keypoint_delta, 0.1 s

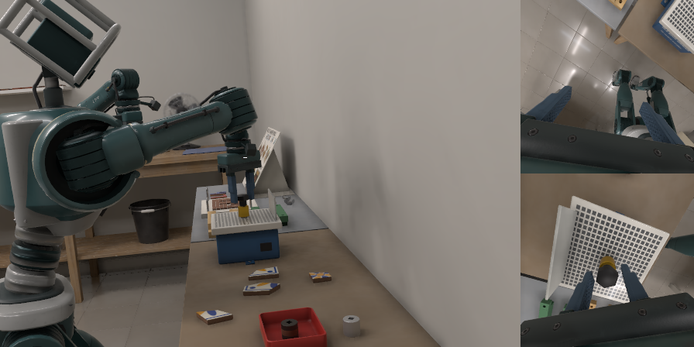R -69 265 1408, 0 100 0, -79 0 -62, 44. L -371 137 1508, 0 100 0, 45 0 -89, 110. Base. Camera 422, -1 14 99, 100 8 0

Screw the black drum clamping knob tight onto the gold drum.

R500501500472500520528500480 L500500500
